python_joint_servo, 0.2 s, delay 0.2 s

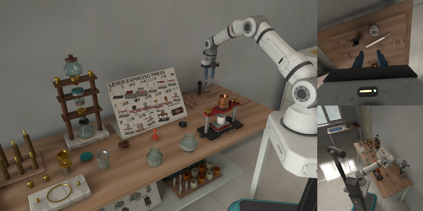R joints 60 56 64 0 61 2, 410 -595 141, -1 1 -100, -88 -47 0, 38. Torso joints 539. Base. Camera 536 899 717, 13 -87 -47, -99 -13 -2
arm.servo_j([1.040, 0.977, 1.112, -0.001, 1.063, 0.039])
arm.gripper.move(0.038)
torso.move(0.539)
base.move(0.000, 0.000, 0.000)

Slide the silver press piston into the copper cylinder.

arm.servo_j([1.070, 1.192, 0.755, 0.002, 1.197, -0.071])
